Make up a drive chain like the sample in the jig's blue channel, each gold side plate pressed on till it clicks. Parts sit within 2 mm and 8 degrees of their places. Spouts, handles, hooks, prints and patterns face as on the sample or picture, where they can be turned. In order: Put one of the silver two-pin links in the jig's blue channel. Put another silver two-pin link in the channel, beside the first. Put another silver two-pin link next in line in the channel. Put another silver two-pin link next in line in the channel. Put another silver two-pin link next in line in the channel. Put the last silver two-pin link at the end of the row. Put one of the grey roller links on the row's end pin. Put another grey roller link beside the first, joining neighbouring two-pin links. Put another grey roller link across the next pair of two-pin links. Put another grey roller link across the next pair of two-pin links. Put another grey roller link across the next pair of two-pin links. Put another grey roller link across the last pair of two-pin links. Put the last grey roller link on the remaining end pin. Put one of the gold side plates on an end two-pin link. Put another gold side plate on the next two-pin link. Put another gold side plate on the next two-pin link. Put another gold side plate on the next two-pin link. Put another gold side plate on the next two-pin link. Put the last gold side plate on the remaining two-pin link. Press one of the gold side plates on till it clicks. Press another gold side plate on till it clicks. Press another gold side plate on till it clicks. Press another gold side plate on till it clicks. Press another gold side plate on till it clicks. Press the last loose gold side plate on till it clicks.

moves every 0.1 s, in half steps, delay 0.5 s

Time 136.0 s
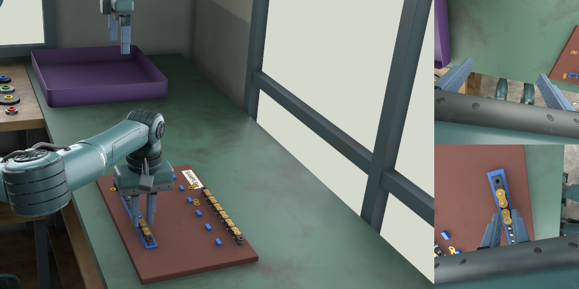C526 R472675509500600500407500462019e441615441 L442620629500600500540500408110e369581633

R548492592500550500500e539472598
R551494597500554498500
R553496596500554498500
R553500596500554498500
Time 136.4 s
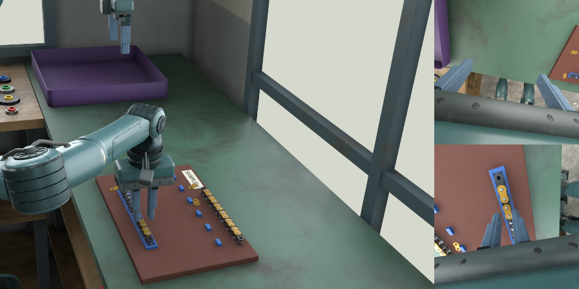C526 R474671512500600500405500469019e443613445 L442620629500600500540500408110e369581633

R554502598500554500500
R552504599500554498500
R544508584500548498500
R532510556501536498500
